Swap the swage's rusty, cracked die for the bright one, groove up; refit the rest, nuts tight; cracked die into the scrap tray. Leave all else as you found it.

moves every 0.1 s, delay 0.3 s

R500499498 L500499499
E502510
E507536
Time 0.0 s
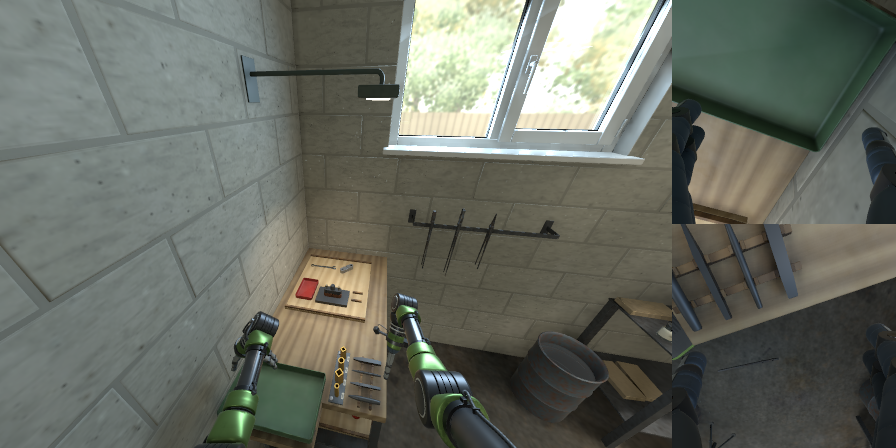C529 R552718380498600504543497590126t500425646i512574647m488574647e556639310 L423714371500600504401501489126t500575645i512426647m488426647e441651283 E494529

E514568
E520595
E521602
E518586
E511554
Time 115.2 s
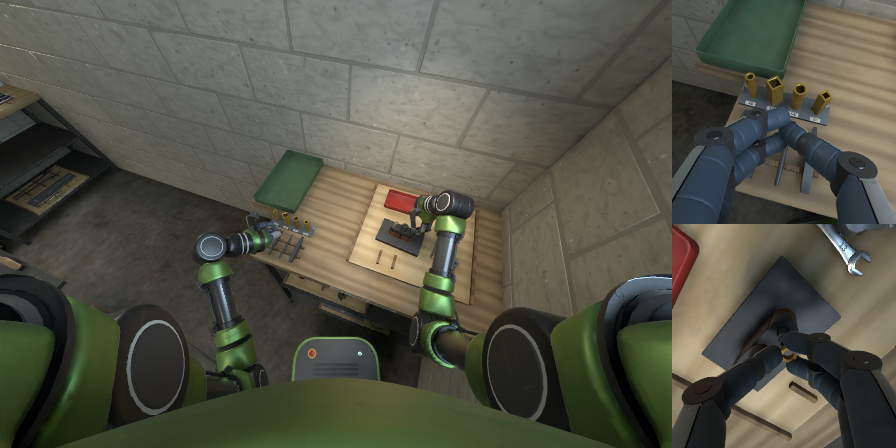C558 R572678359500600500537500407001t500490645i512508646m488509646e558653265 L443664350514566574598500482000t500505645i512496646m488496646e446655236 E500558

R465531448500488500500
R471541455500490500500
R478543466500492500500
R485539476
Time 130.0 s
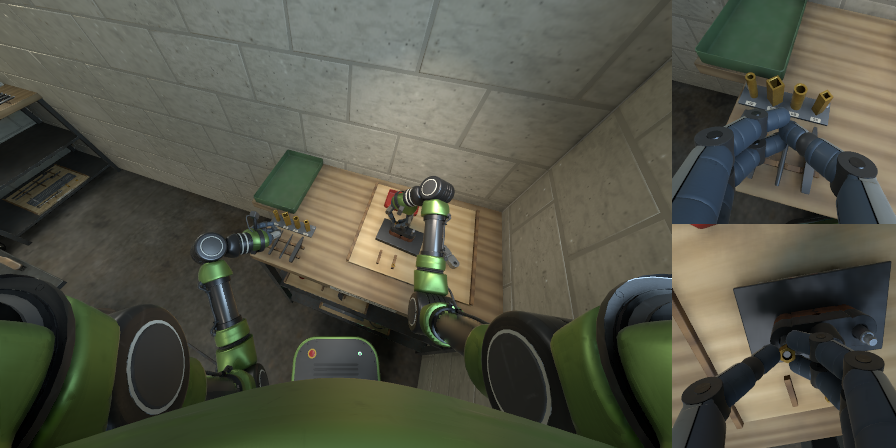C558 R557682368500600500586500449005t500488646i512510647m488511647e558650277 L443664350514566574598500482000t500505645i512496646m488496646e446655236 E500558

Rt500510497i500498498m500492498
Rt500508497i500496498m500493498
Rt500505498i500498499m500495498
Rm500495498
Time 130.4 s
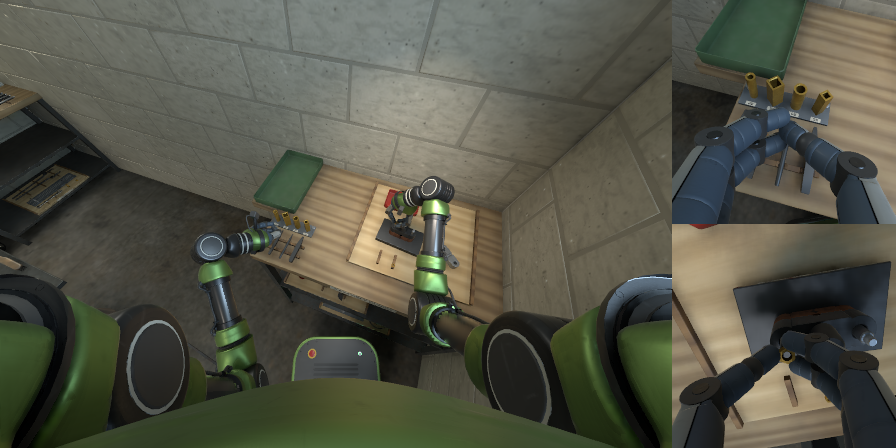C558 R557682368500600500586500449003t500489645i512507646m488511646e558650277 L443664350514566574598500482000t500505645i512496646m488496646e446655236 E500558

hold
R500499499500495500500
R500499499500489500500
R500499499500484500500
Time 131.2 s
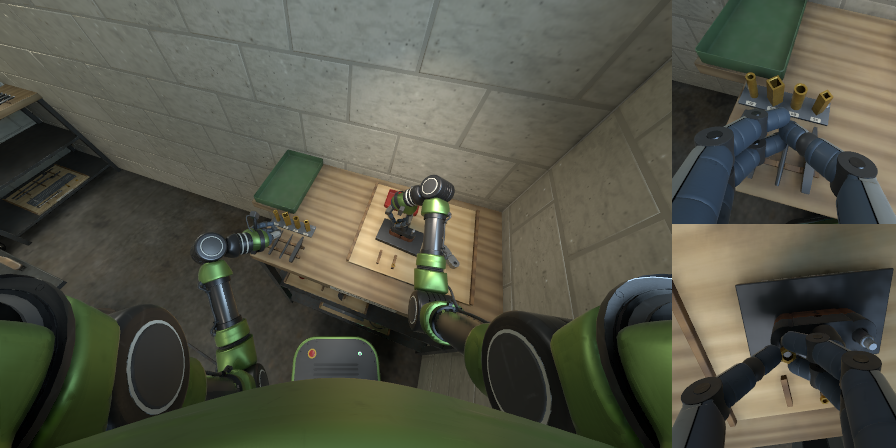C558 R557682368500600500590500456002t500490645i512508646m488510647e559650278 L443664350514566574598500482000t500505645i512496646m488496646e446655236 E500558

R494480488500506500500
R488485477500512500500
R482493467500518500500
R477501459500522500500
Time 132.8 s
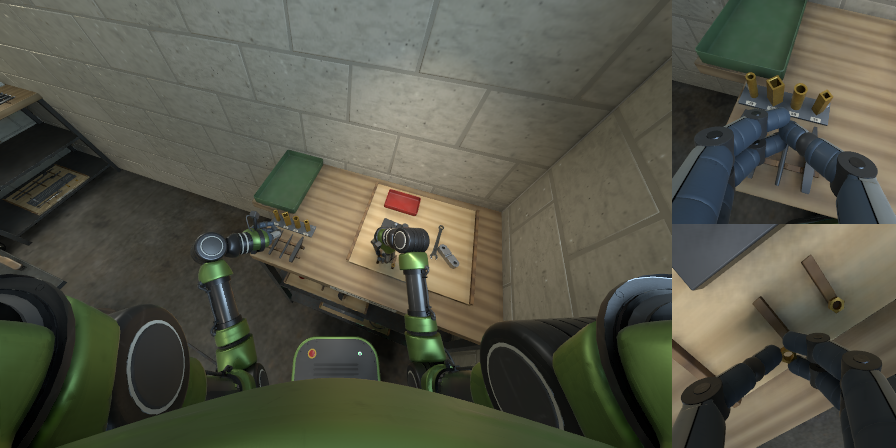C558 R539694338501600500558500419002t500490645i512508646m488510647e553655239 L443664351514566574598500482000t500505645i512496646m488496646e446655236 E500558

hold
hold
hold
hold
hold
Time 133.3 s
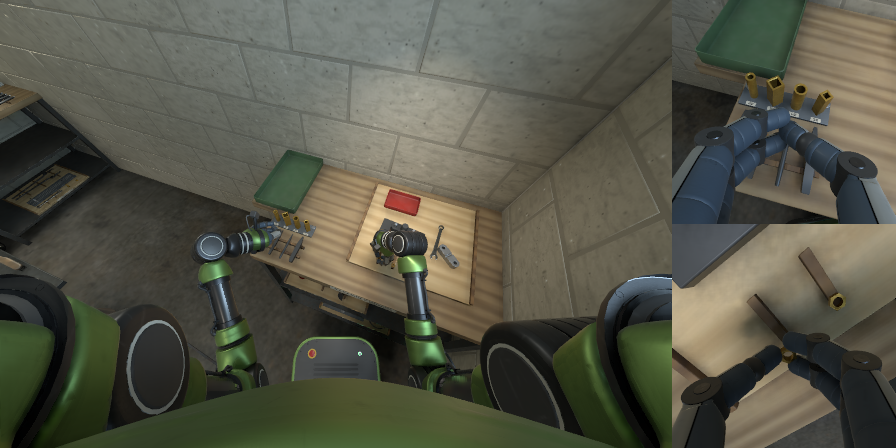C558 R539695337500600500557500418002t500490645i512508646m488510647e553655238 L443664351514566574598500482000t500505645i512496646m488496646e446655236 E500558

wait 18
R500509500500501501500
R500517501
R500520501
R500516501
R500509500500501500500
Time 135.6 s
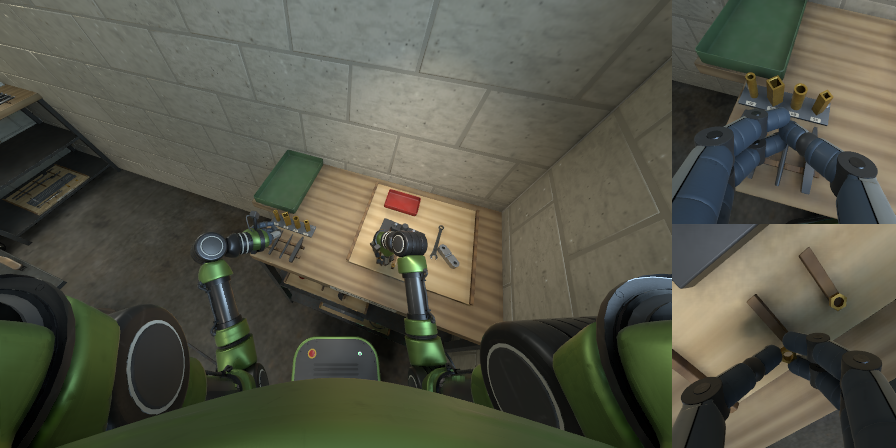C558 R539696337500600500557500418002t500490645i512508646m488510647e553655238 L443664351514566574598500482000t500505645i512496646m488496646e446655236 E500558

hold
Rt500506498i500497499
Ri500496499m500495499
Rt500507497
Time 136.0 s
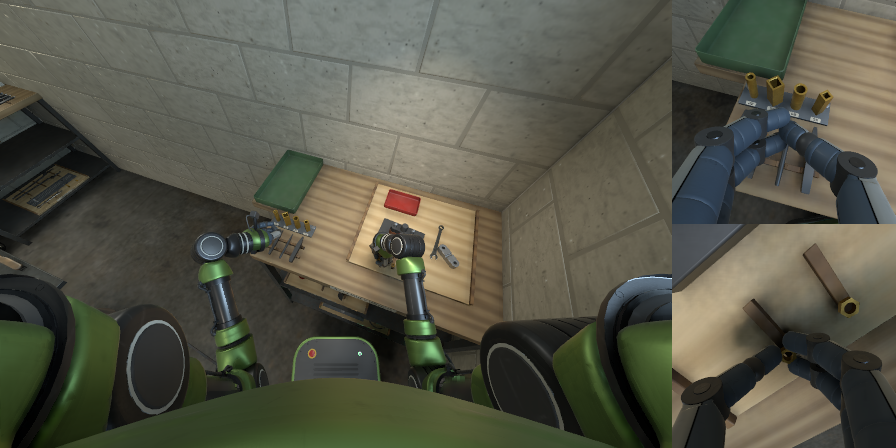C558 R539701338500600500557500418002t500490645i512508646m488510646e553655238 L443664351514566574598500482000t500505645i512496646m488496646e446655236 E500558

Ri500495498
Rm500494498
hold
hold
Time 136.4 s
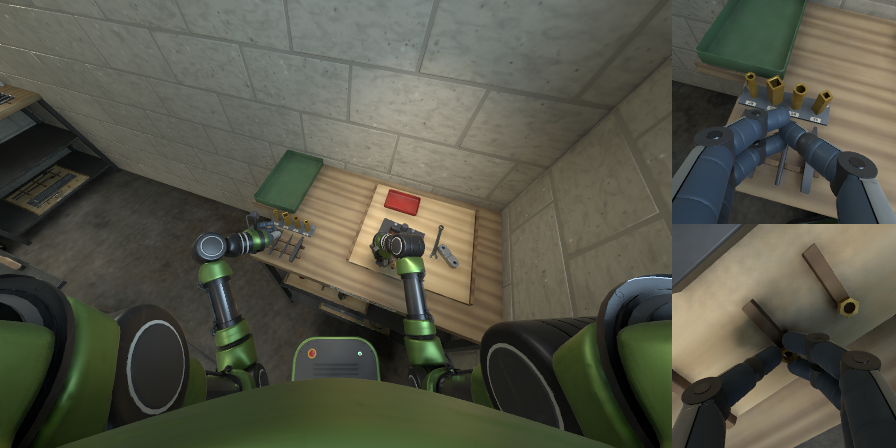C558 R539701338500600500556500417001t500490645i512508646m488510646e553655238 L443664351514566574598500482000t500505645i512496646m488496646e446655237 E500558

hold
hold
hold
hold
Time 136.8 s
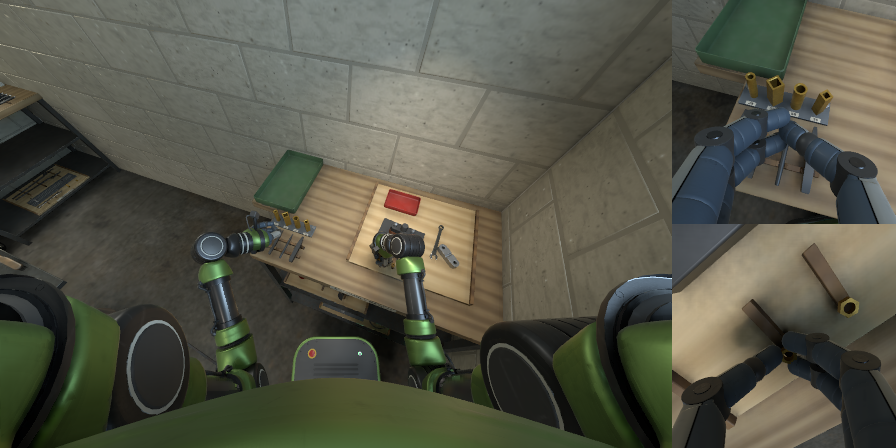C558 R539701338500600500556500417001t500490645i512507646m488510646e553655238 L443664351514566574598500482000t500505645i512496646m488496646e446655237 E500558

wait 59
Rt500505498i500496498m500496499
Rt500502500i500499500m500498500
Rt500499500i500501500m500501500
Rt500498500i500502500m500502500
Rt500497499i500504500m500504500
hold
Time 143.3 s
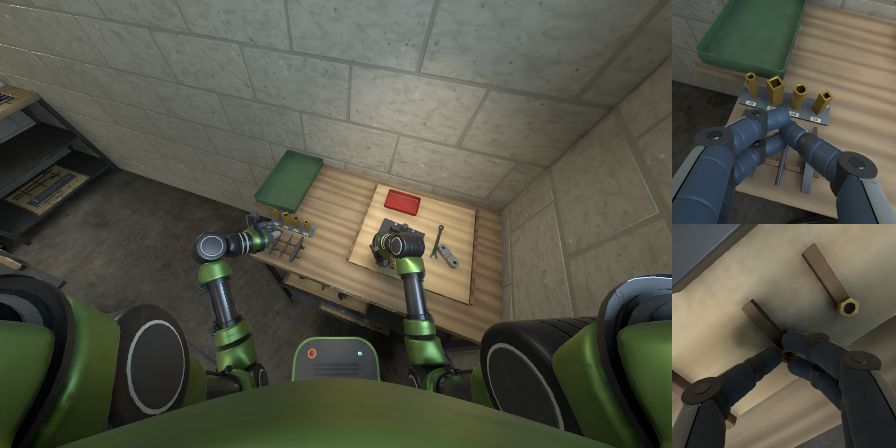C558 R539701338500600500556500417002t500490645i512507646m488510645e553655238 L443664351514566574598500482000t500505645i512496646m488496646e446655237 E500558

Rt500498500i500503500m500504501
Rt500499500m500505502
Rm500505502
Rm500506502
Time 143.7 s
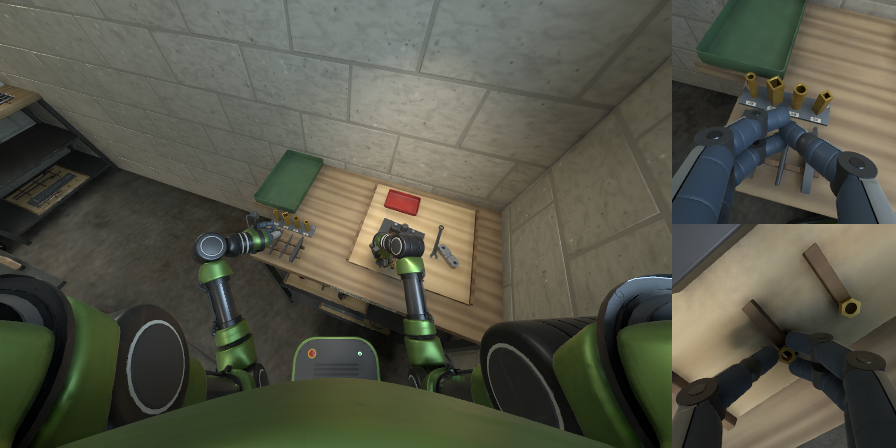C558 R539701338500600500556500417007t500487645i512511646m488511644e553655238 L443664351514566574598500482000t500505645i512496646m488496646e446655236 E500558

R501500498m500507503
R501495498
R501488498m500507503
R500481499i500501500m500505502
R500477499t500499500i500502500m500498500
R500481499
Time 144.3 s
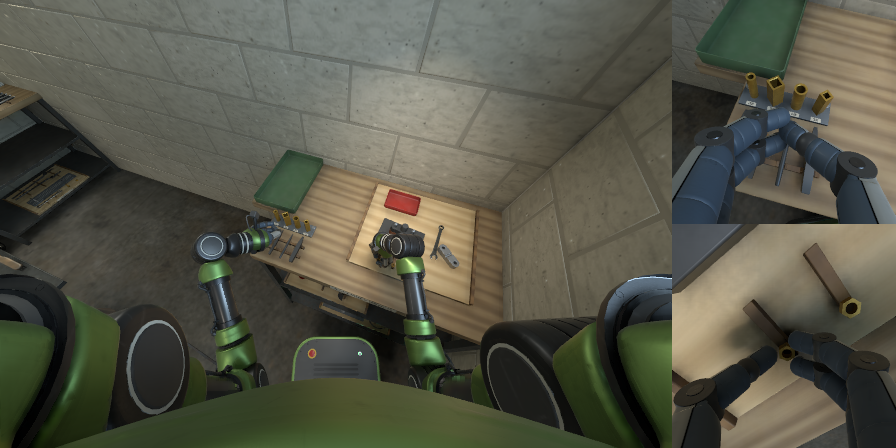C558 R539701338500600500556500417010t500486645i512512646m488513645e553655238 L443664351514566574598500482000t500505645i512496646m488496646e446655236 E500558

Rt500499501
Rt500499501m500499500
hold
Ri500501500
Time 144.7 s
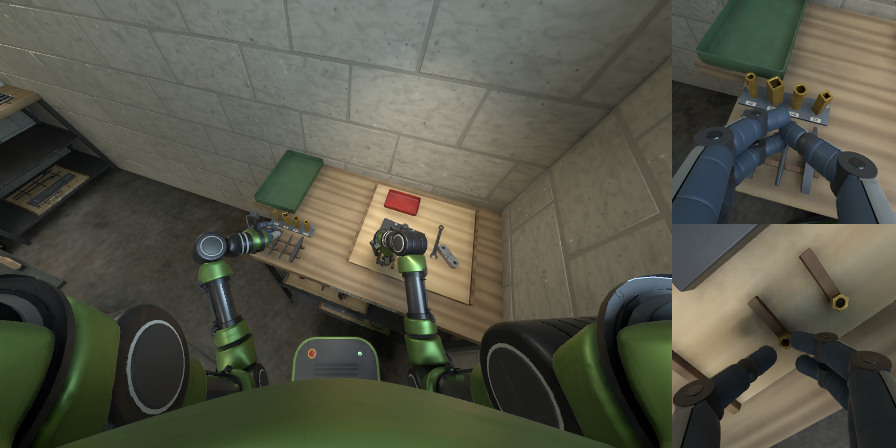C558 R539695338500600500556500417013t500485645i512514646m488516647e553655238 L443664351514566574598500482000t500505645i512496646m488496646e446655236 E500558

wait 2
Rt500498500i500502501m500502500
Rt500490500i500510501m500510500
Rt500482500i500518500m500518500
Rt500476500i500524500m500524500
Rt500473500i500527500m500527500
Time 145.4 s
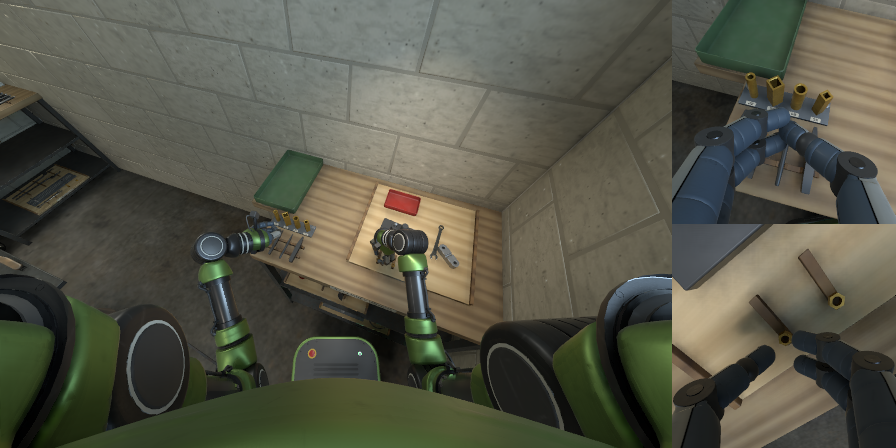C558 R539694338500600500556500417014t500484646i512515646m488515647e553655238 L443664351514566574598500482000t500505645i512496646m488496646e446655236 E500558

Rt500473500i500528500m500528500
Rt500473499i500528499m500528499
Rt500475499i500523500m500523500
hold
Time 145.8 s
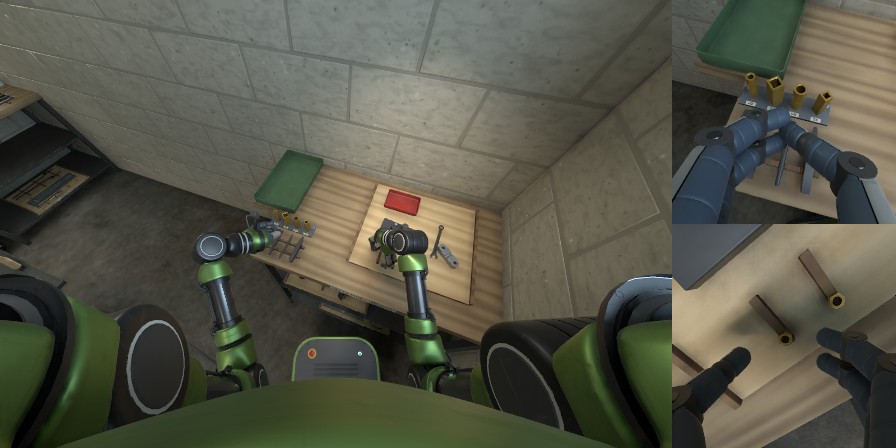C558 R539694338500600500556500417063t500459646i512539647m488539647e553655238 L443664351514566574598500482000t500505645i512496646m488496646e446655236 E500558

Rt500491499i500509499m500509499
Rt500497500
R502497502501498499500t500505500i500496499m500496499
R508492508505495496500i500495500m500495500
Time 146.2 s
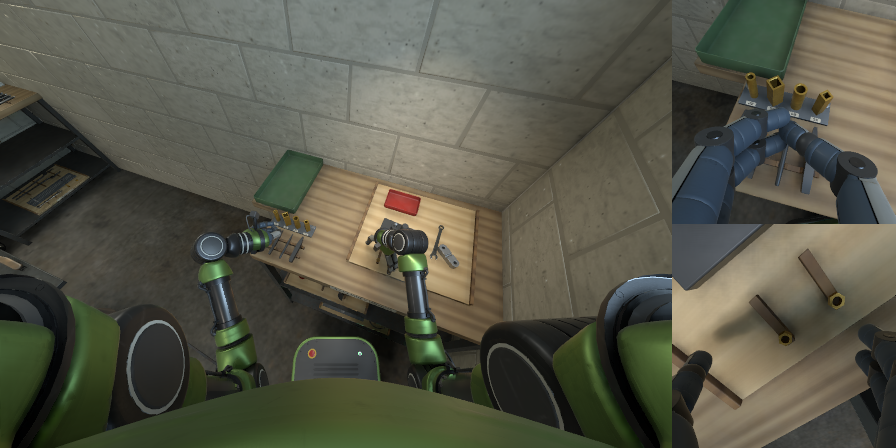C558 R539694338500600500556500417125t500428646i512570647m488569647e553655238 L443664351514566574598500482000t500505645i512496646m488496646e446655236 E500558

R517484516510491491500i500495500m500495500
R526476525515487486500i500499500m500499500
R534469532519483482500t500504501i500497501m500496501
R538465537522481480500t500501500i500499500m500499500
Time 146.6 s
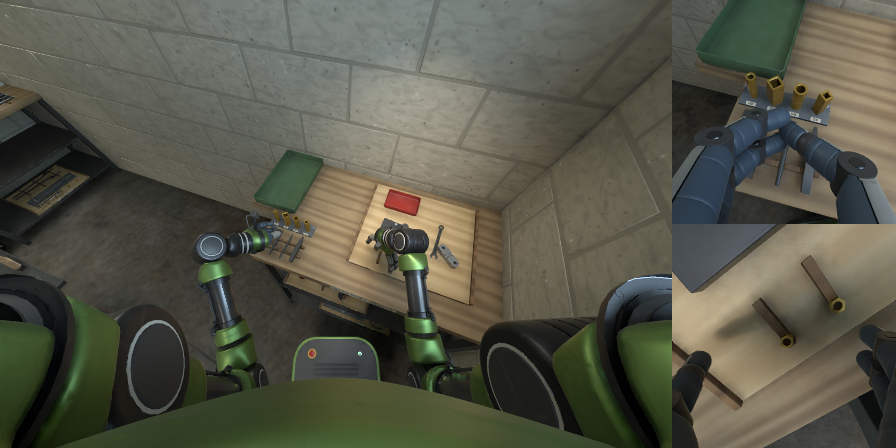C558 R540693339502600502559501419121t500430646i512568647m488568647e553655239 L443664351514566574598500482000t500505645i512496646m488496646e446655236 E500558

R540464539523480479500t500504501i500497501m500497501
R540464538523480479500t500500499i500500499m500501499
R537467535521482480500
R530473528518485484500
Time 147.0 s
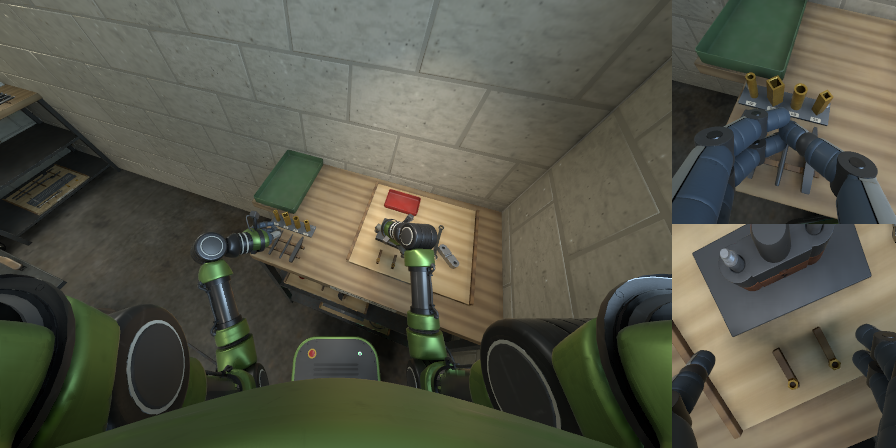C558 R551684350517596524573504431116t500433646i512565647m488565647e553655241 L443664351514566574598500482000t500505645i512496646m488496646e446655236 E500558

R522480520513489488500i500501500m500501500
R513489511508494493500
R506494505
hold
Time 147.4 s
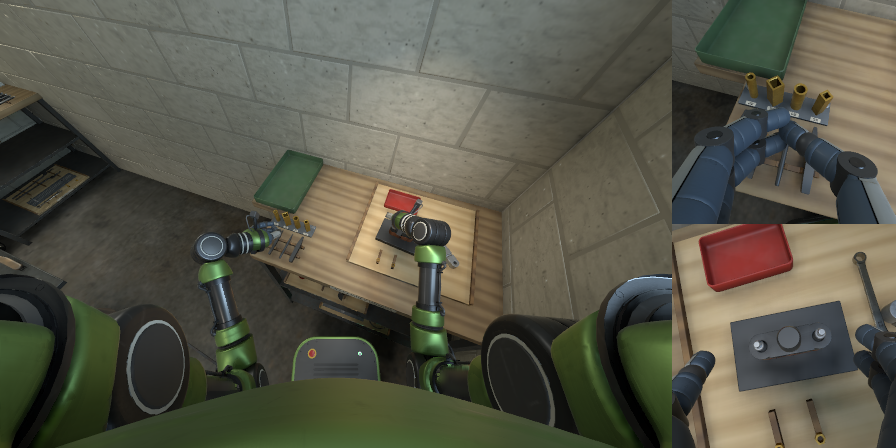C558 R562674361529583548585502447116t500433645i512565646m488566646e553656243 L443664351514566574598500482000t500505645i512496646m488496646e446655236 E500558

hold
hold
hold
hold
hold
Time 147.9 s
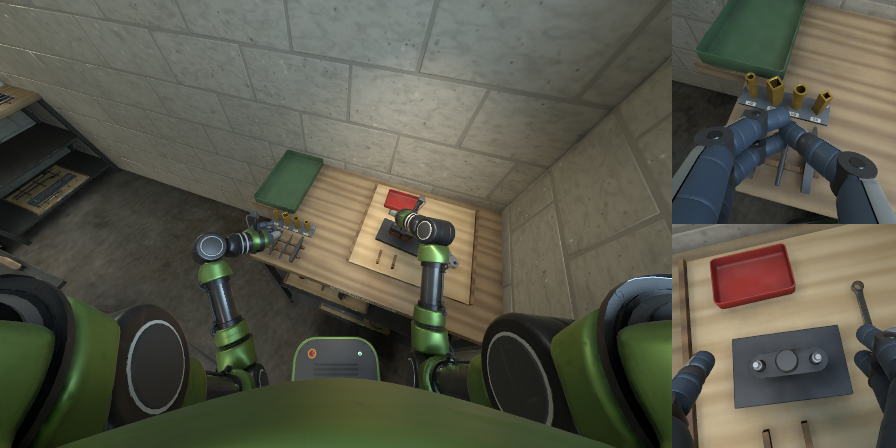C558 R564672364530579553587500450116t500433645i512566647m488566647e553656244 L443664351514566574598500482000t500505645i512496646m488496646e446655236 E500558

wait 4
R500514498
R499528498500499500500
R499542498
R499546498
R500541499
R500532499
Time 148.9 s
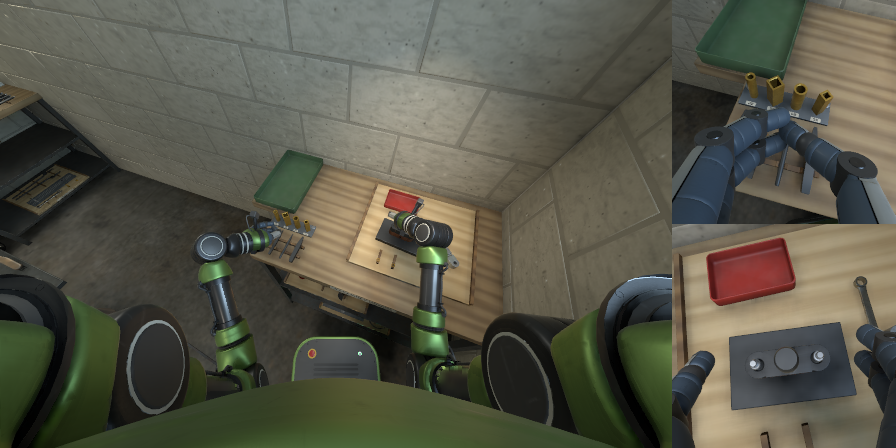C558 R564677363530579553587500451116t500433645i512566647m488566647e552656243 L443664351514566574598500482000t500505645i512496646m488496646e446655236 E500558

R500520499501500500500
hold
hold
hold
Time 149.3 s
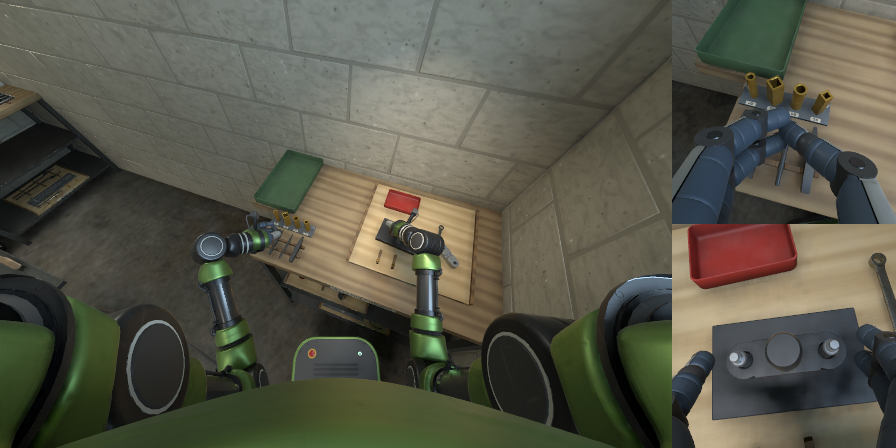C558 R564689363530579553587500451116t500433645i512566647m488566647e552655240 L443664351514566574598500482000t500505645i512496646m488496646e446655236 E500558

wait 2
Rt500502500i500499500m500499500
Rt500511501i500491500m500491500
Rt500513500i500488500m500488500
Rt500513500i500488500m500488500
Rt500506500i500495500m500494500
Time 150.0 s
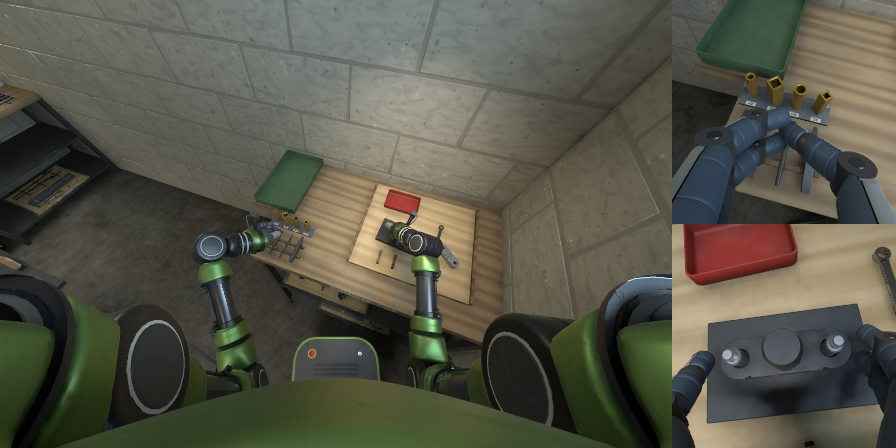C558 R564691363530579554587500451116t500433645i512566647m488566647e552655239 L443664351514566574598500482000t500505645i512496646m488496646e446655236 E500558

Rt500509501i500494501m500495501
Rt500522501i500484502m500484502
Rt500535497i500474500m500474500
Rt500533497i500474500
Rt500535496i500471499m500472499
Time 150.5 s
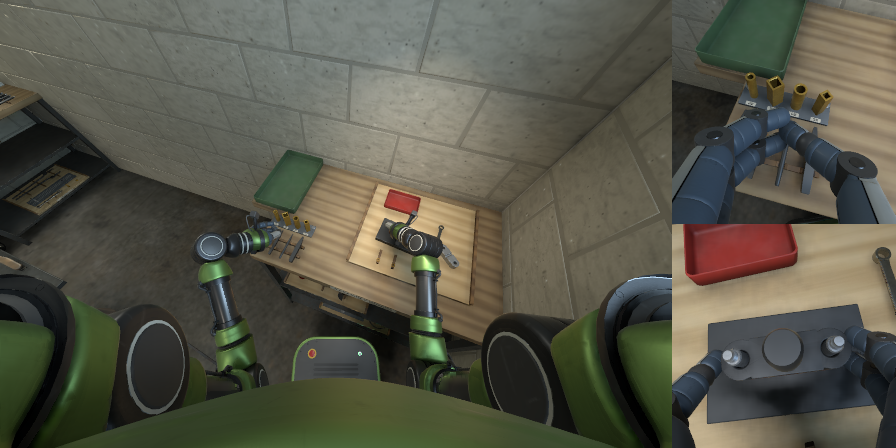C558 R564691363530579554587500451095t500444645i512556647m488556647e552655239 L443664351514566574598500482000t500505645i512496646m488496646e446655236 E500558

Rm500471499
hold
hold
hold
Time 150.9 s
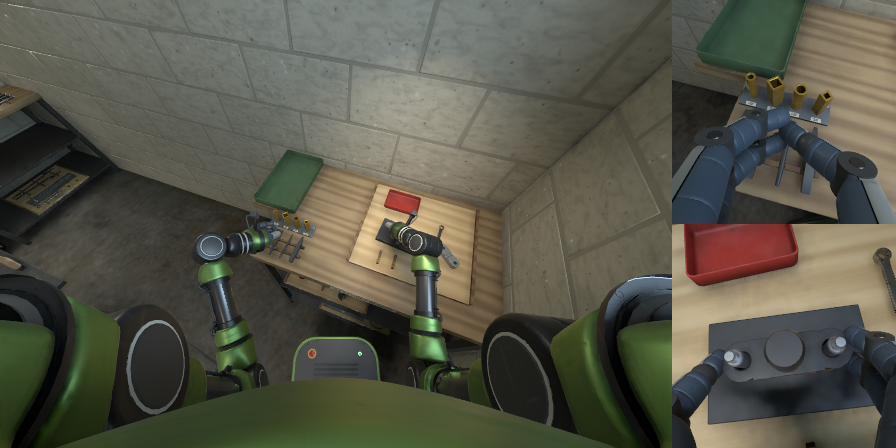C558 R564691363530579554587500451093t500446645i512556647m488556647e552655239 L443664350514566574598500482000t500505645i512496646m488496646e446655236 E500558

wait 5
R500495498
R500489498
R501480498
R501470497
R500462497
R500457498
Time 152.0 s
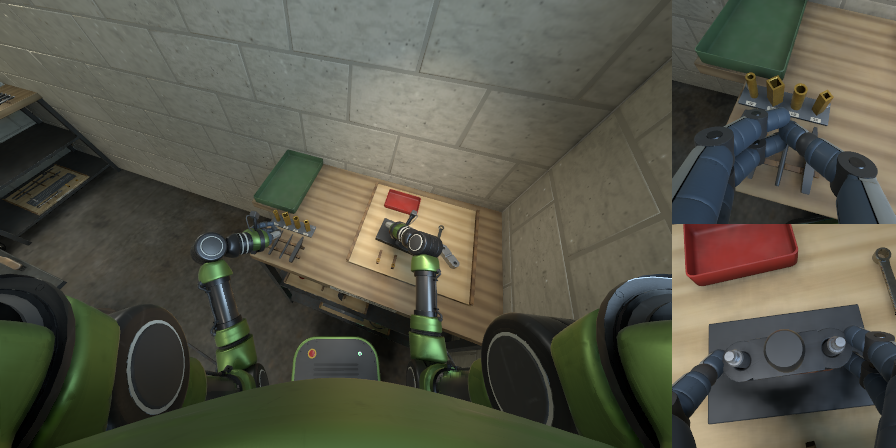C558 R564691363530579553587500451093t500446645i512556647m488556647e552655239 L443664350514566574598500482000t500505645i512496646m488496646e446655236 E500558

R509464503
R524478511
R539495520
R550510526
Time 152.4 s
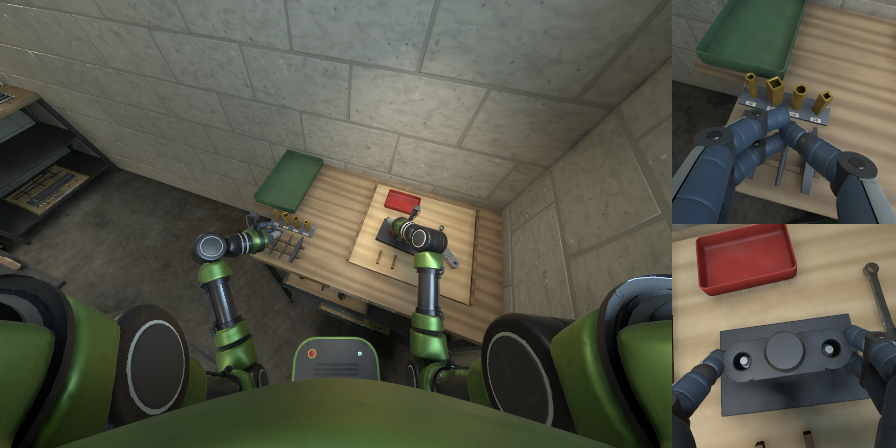C558 R564682363530579553587500451093t500446645i512556647m488556647e552655240 L443664350514566574598500482000t500505645i512496646m488496646e446655235 E500558

R555519529
R558524530
R558525530
R559525530
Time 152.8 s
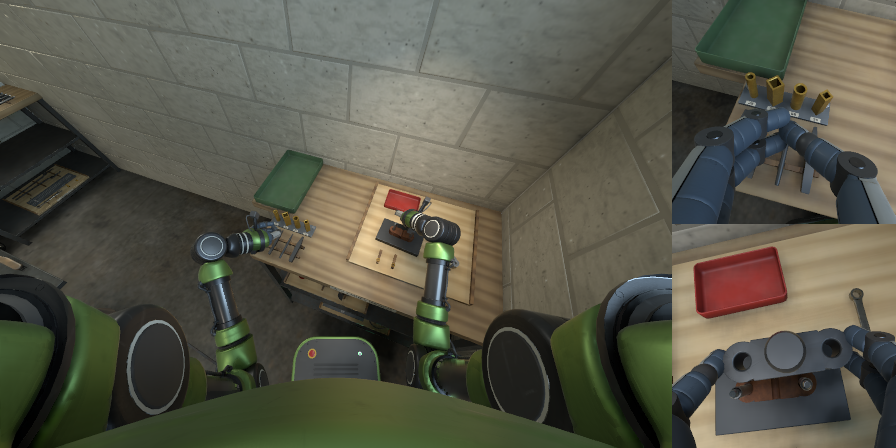C558 R573678368530579554587501451092t500446645i512556647m488556647e553656248 L443664351514566574598500482000t500505645i512496646m488496646e446655236 E500558

R557525529
R555524528
R547520524500500499500
R538515519
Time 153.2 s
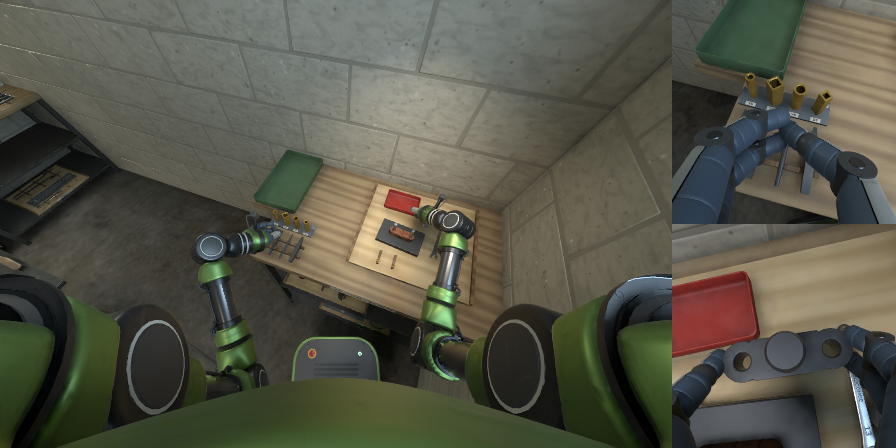C558 R591687378529579554587501451092t500446645i512556647m488556647e558654260 L443664350514566574598500482000t500505645i512496646m488496646e446655236 E500558

R524508511
R512502505
hold
R500497499
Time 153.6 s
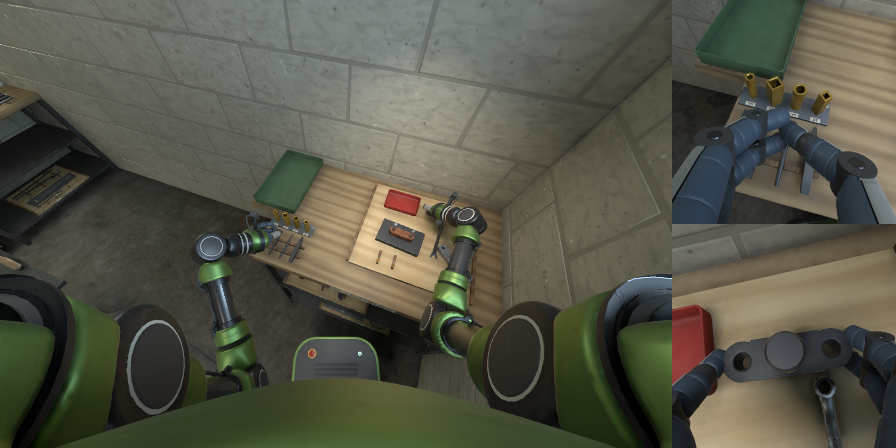C558 R607695387530579554587500451092t500446645i512556647m488556647e566651271 L442664350514566574598500482000t500505645i512496646m488496646e446655235 E500558

hold
hold
hold
hold
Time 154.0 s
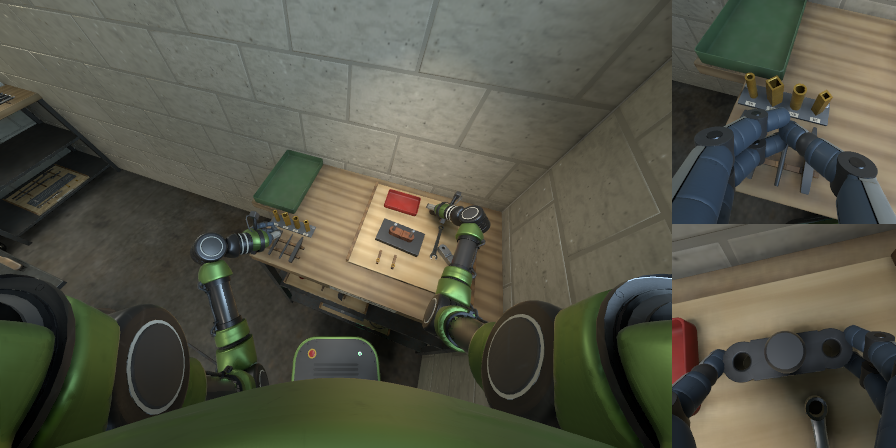C558 R611696388530579554587500451092t500446645i512556647m488556647e568650274 L443664350514566574598500482000t500505645i512496646m488496646e446655235 E500558

R498496499
hold
hold
hold
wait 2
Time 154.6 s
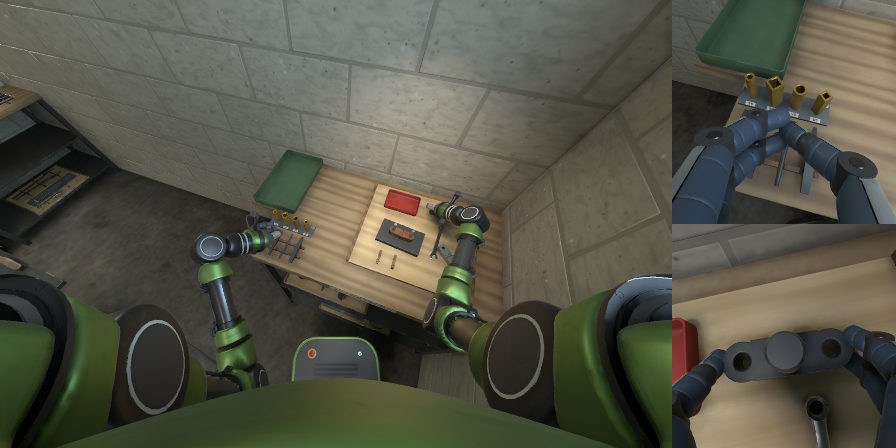C558 R611696388530579554587500451092t500446645i512556647m488556647e568650274 L443664350514566574598500482000t500505645i512496646m488496646e446655235 E500558

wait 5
R498501499498501501500
R498506499497503501500
R498509500497503501500
R499511499498502501500
R499510499
R499508498
R499504498
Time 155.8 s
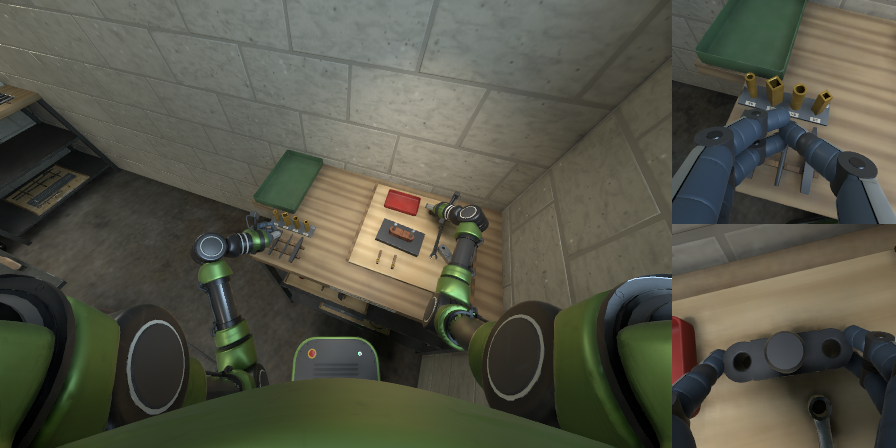C558 R610698389530580551586500449092t500446645i512556647m488556647e568650275 L443664350514566574598500482000t500505645i512496646m488496646e446655235 E500558

hold
hold
hold
hold
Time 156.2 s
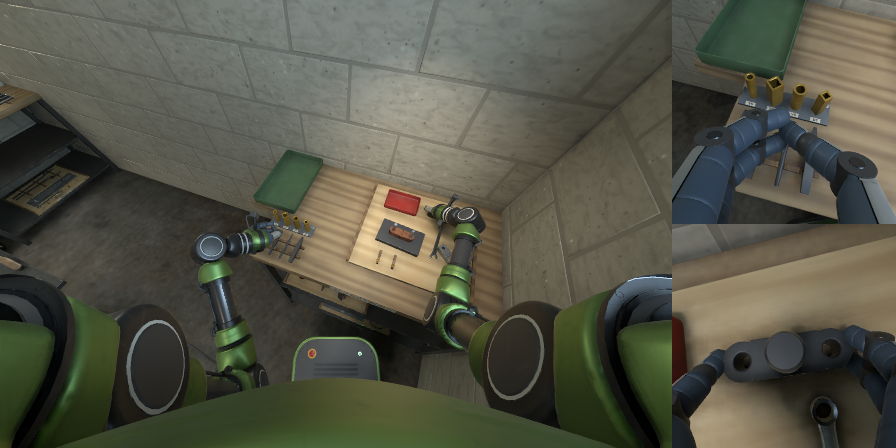C558 R610702389530581550586500449092t500446645i512556647m488556647e568649275 L443664350514566574598500482000t500505645i512496646m488496646e446655235 E500558

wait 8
R500499499t500519500i500484501m500484501
Rt500502500i500498500m500499500
Rt500499500i500501500m500501500
R499499499t500498500i500502500m500502500
Rt500497500i500503500m500503500
Rt500491500i500507500m500507500
Rt500488500i500510500m500510500
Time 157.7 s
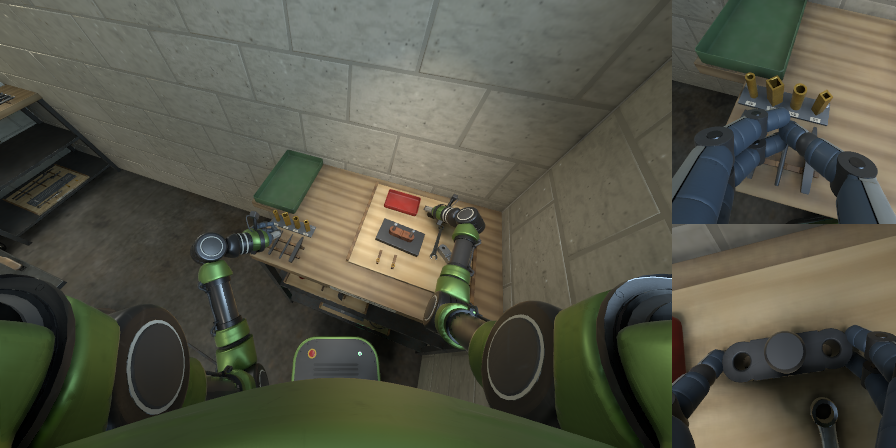C558 R611702389530581550586500449097t500444645i512558647m488558647e569649276 L443664350514566574598500482000t500505645i512496646m488496646e446655236 E500558

Rt500492500i500506500m500506500
Ri500501500m500501500
hold
hold
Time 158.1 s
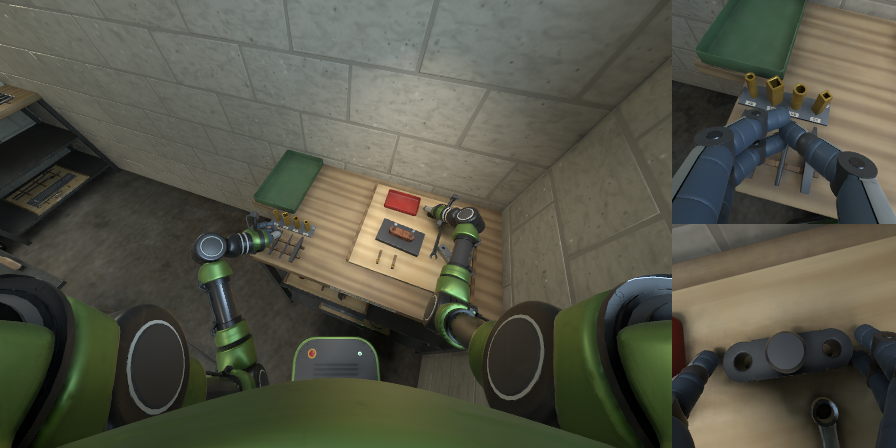C558 R611702389530581550586500449116t500434645i512566647m488566647e569649276 L443664350514566574598500482000t500505645i512496646m488496646e446655236 E500558

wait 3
R500494499
R500484499
R496472497
R487463492
R473462484501499499500
R458467476502498499500
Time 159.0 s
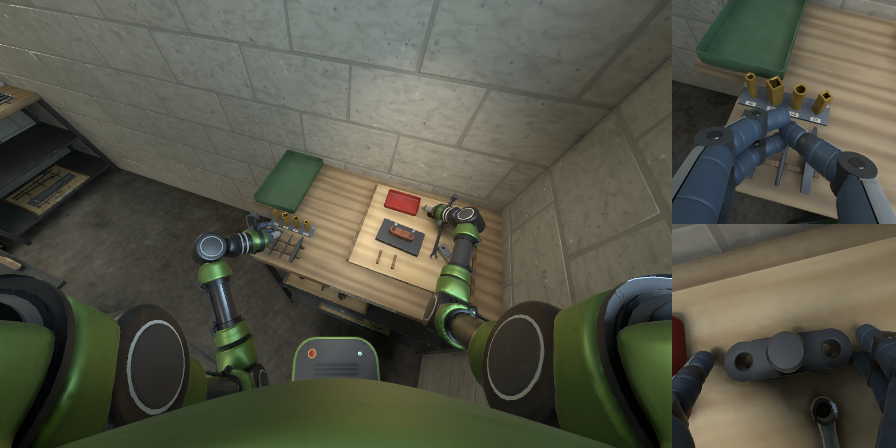C558 R611701389530581550586500449116t500432645i512566647m488566647e569649275 L443664350514566574598500482000t500505645i512496646m488496646e446655236 E500558

R446474469
R440479466503497499500
R438481464503497499500
R438482464503497499500
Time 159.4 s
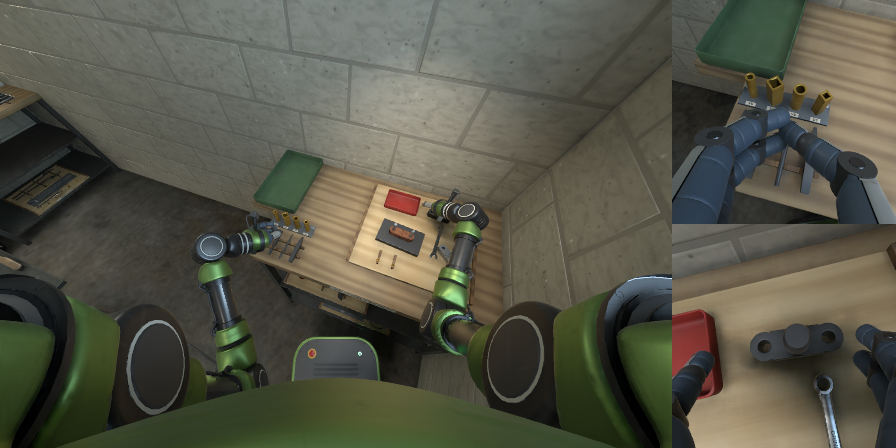C558 R604690385530581551586500450116t500432645i512566647m488566647e565651270 L443664350514566574598500482000t500505645i512496646m488496646e446655236 E500558

R439483465503497499500
R441484466
R447485469502498499500
R457487475502498499500
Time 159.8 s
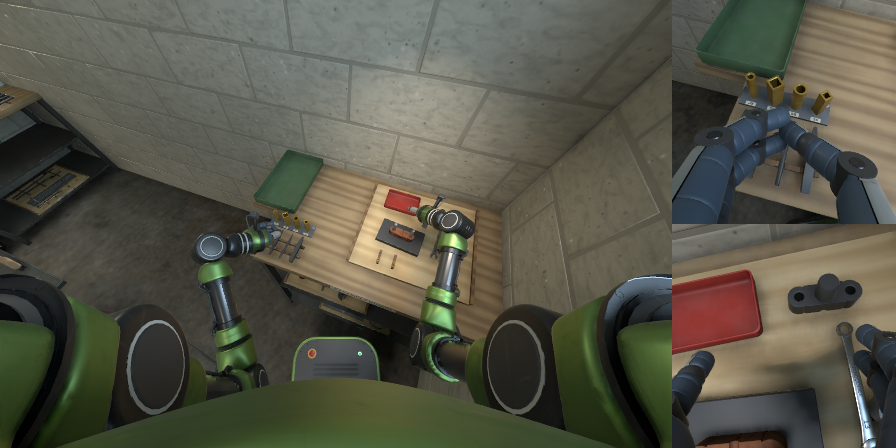C558 R586683375530579554588500452116t500432645i512566647m488566647e556655256 L443664350514566574598500482000t500505645i512496646m488496646e446655236 E500558

R470491482
R483495490
hold
hold
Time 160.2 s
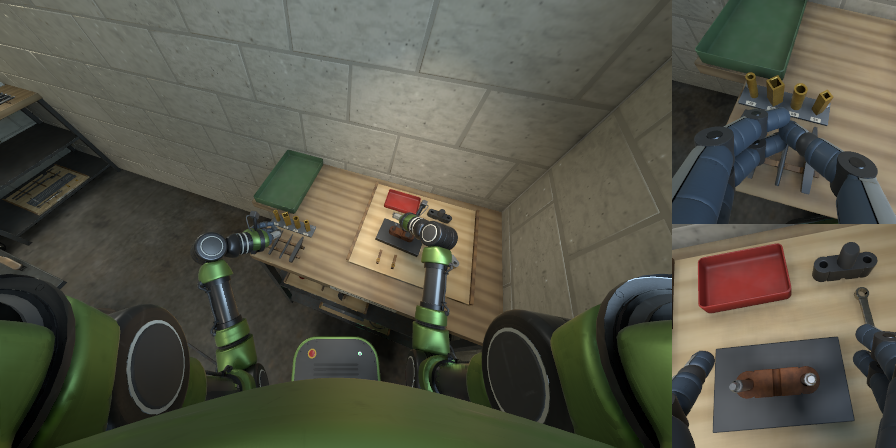C558 R568679365529577557589500454116t500432645i512566647m488566647e552656243 L443664351514566574598500482000t500505645i512496646m488496646e446655236 E500558

hold
hold
hold
hold
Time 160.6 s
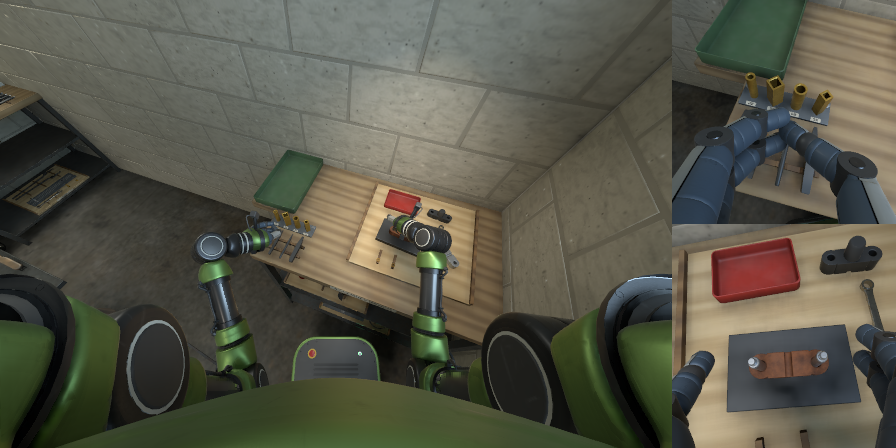C558 R564678363529576557589500455116t500432645i512566647m488566647e552655240 L443664351514566574598500482000t500505645i512496646m488496646e446655236 E500558

R501500499
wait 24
R502513501
R504527502
R505542502
R504546502
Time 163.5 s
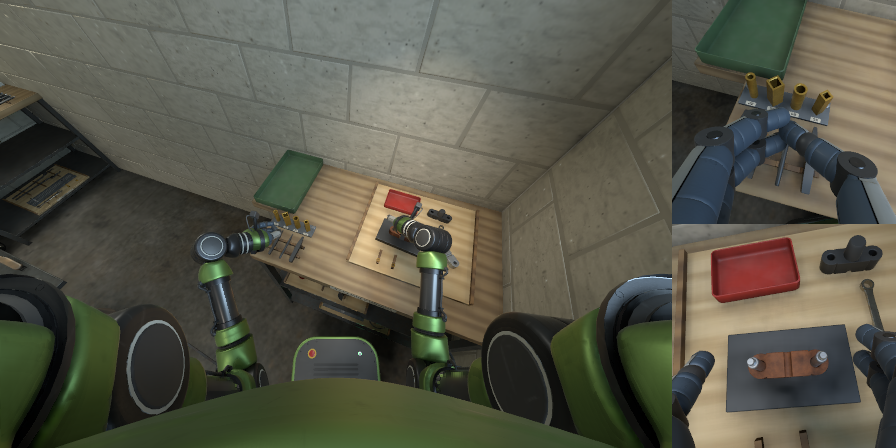C558 R564678363529577557589500455116t500432645i512566647m488566647e552655240 L443664351514566574598500482000t500505645i512496646m488496646e446655236 E500558

R502542500
R501532500
R500519499
R500509499
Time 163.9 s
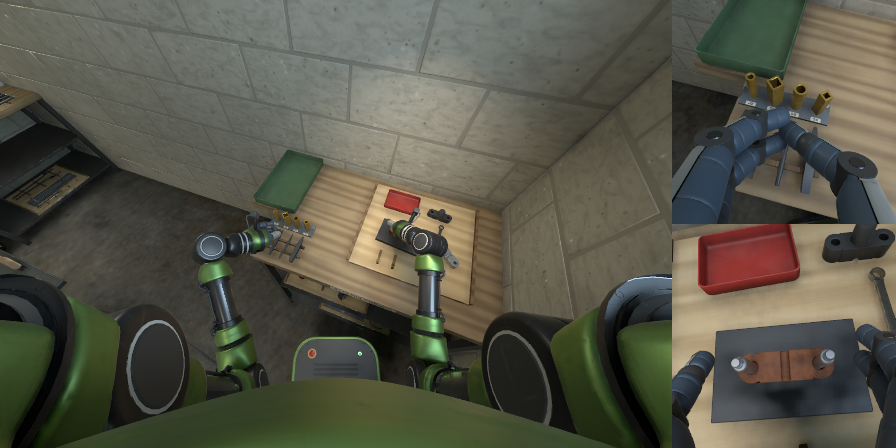C558 R565688364529577557589500455116t500432645i512566647m488566647e552655239 L443664351514566574598500482000t500505645i512496646m488496646e446655236 E500558

hold
hold
hold
hold
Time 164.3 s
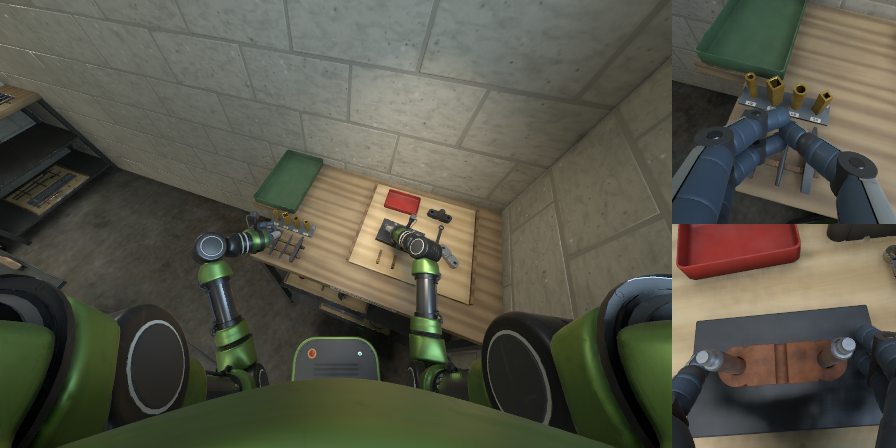C558 R566696364529577557589500455116t500432645i512566647m488566647e552655239 L443664351514566574598500482000t500505645i512496646m488496646e446655236 E500558

hold
Rt500510501i500493500m500493500
Rt500513501i500489500m500489500
Rt500512500i500489499m500489499
Rt500498500i500489500m500489500
Rt500505501i500498501m500497501
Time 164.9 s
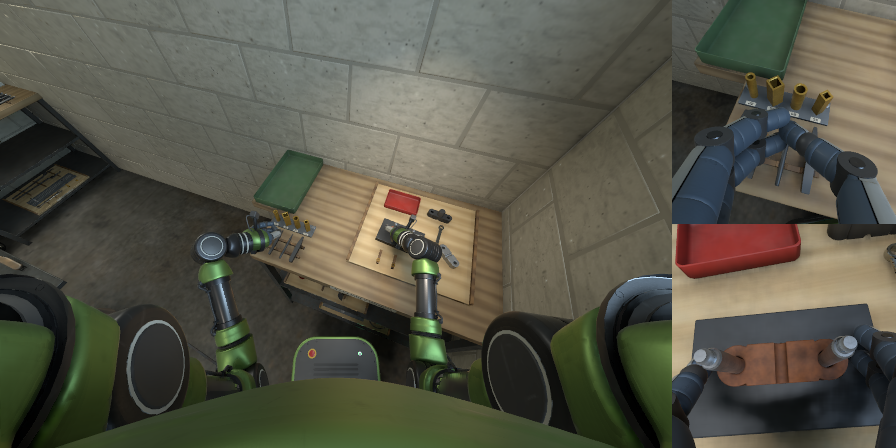C558 R565697364529577557589500455108t500437646i512562647m488562647e552655239 L443664351514566574598500482000t500505645i512496646m488496646e446655236 E500558

Rt500520501i500491501m500488501
Rt500534499i500482501m500478501
Rt500536497i500479499m500474500
Rt500537496i500478498m500469499
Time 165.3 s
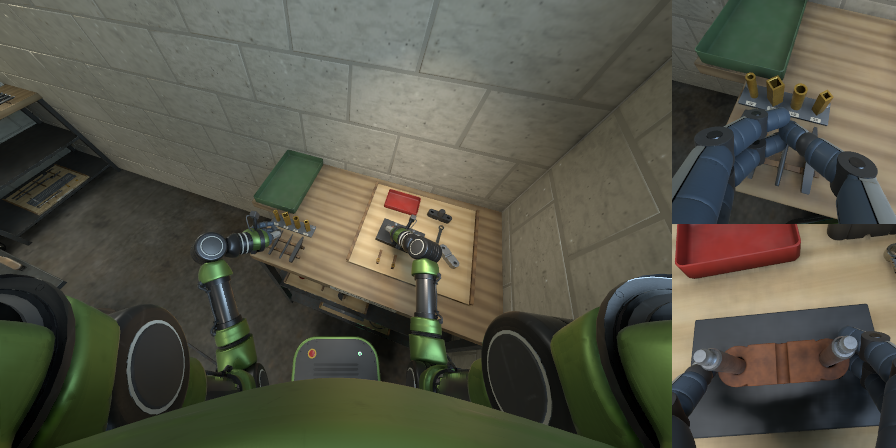C558 R565697364529577557589500455097t500441646i512552647m488556647e552655239 L443664351514566574598500482000t500505645i512496646m488496646e446655236 E500558

Rt500535496m500468498
Rm500467498
hold
hold
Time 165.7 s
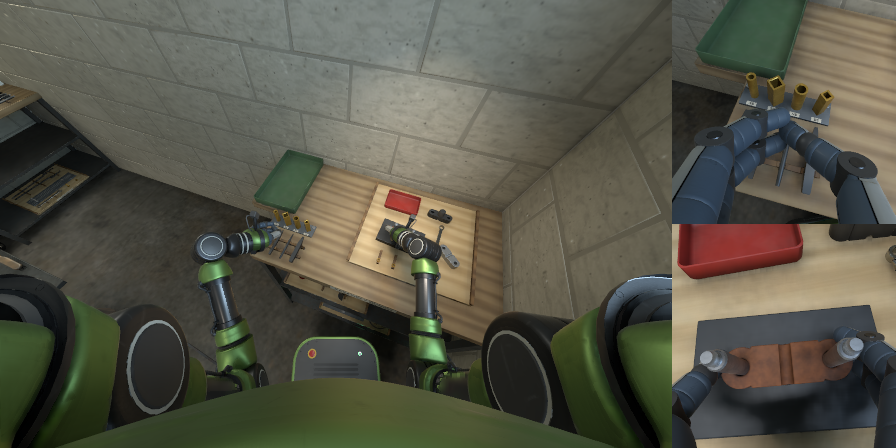C558 R565697364529576557589500455089t500446645i512548648m488557647e552655239 L443664350514566574598500482000t500505645i512496646m488496646e446655236 E500558

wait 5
R501497497
R501490497
R501482496
R501471497i500482498
R501463497
R501459497t500532497i500486499
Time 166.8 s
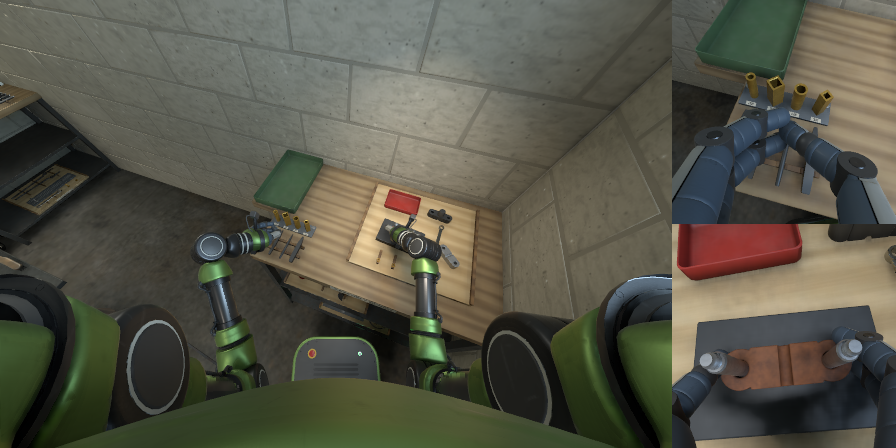C558 R565696364529577557589500454088t500446645i512546647m488557647e552655239 L443664350514566574598500482000t500505645i512496646m488496646e446655236 E500558

R500457496t500525498i500498500m500474499
R499458495t500492500i500514500m500498499
R499465504t500479501i500517500m500505499
R501477515500501500500t500481501i500514500m500507499
